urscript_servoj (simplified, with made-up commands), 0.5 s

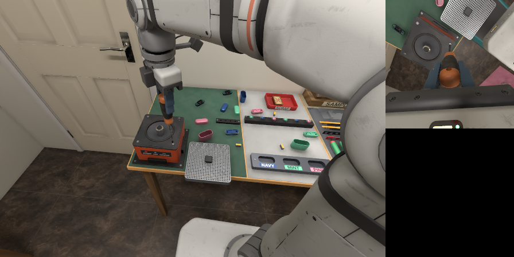R joints -44 -1 100 0 81 -85, 348 281 276, 0 0 -100, -77 -64 0, 31. Torso joints 352. Base. Head 8 48. Camera 2 161 579, 66 9 -74, 14 -99 0
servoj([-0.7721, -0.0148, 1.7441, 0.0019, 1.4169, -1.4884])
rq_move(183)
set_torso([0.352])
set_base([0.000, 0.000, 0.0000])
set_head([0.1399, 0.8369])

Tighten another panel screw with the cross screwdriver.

servoj([-0.7694, -0.0228, 1.7538, -0.0007, 1.4158, -2.6502])
rq_move(205)
set_base([0.000, 0.000, -0.0005])
